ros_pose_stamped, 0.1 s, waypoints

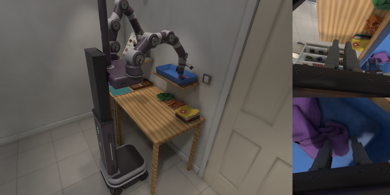R 575 -118 350, 6 5 -100, -77 -64 -8, 43. L 331 141 508, 0 -31 -95, 100 0 0, 14. Base. Camera -447 -1107 951, 48 72 -50, 84 -54 2
right_pose: {position: {x: 0.5748, y: -0.1185, z: 0.3503}, orientation: {x: -0.904, y: 0.425, z: -0.017, w: 0.035}}
right_gripper: {position: 0.0427}
left_pose: {position: {x: 0.3313, y: 0.1412, z: 0.5077}, orientation: {x: 0.697, y: 0.700, z: -0.112, w: 0.109}}
left_gripper: {position: 0.0144}
base: {forward: 0.0000, left: 0.0000, turn_left: 0.000}

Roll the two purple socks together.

right_pose: {position: {x: 0.5748, y: -0.1187, z: 0.3472}, orientation: {x: -0.904, y: 0.425, z: -0.017, w: 0.035}}
left_pose: {position: {x: 0.3309, y: 0.1409, z: 0.5079}, orientation: {x: 0.702, y: 0.695, z: -0.110, w: 0.107}}
base: {forward: -0.0003, left: 0.0001, turn_left: 0.000}
